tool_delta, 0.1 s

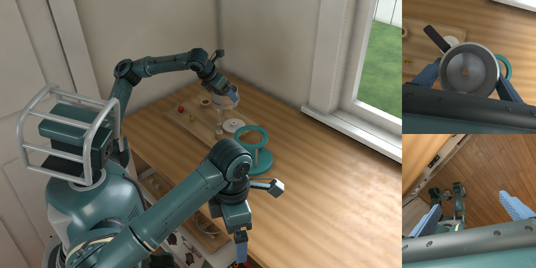R 16 687 516, 0 100 0, 21 0 -98, 110. L 30 807 1229, 42 85 31, 60 -1 -80, 93. Base. Camera 1079, -5 63 78, 100 7 0

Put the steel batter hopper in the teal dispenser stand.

R500500500 L503541514501501500490
